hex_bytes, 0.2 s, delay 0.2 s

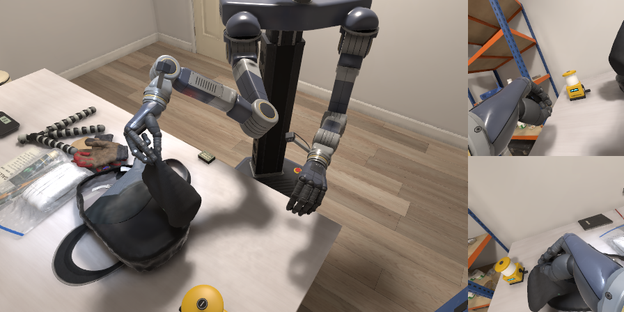R -183 495 512, 41 58 -71, -86 0 -51, 0, tips 11 36 125, 23 46 124, 6 51 127, -10 43 56, -22 42 51. L 161 647 488, -46 68 -57, 12 68 72, 0, tips 15 -41 122, 21 -55 124, 4 -56 124, -12 -59 122, -28 -61 109. Camera 1547, 1 69 72, 100 -1 0

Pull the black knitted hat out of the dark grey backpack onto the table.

87D6919A07CF803829FFF8008008008008008008008008008008008008008008006C57BC8E77EF7B2738EB1800800800800800800800800800800800800800800800
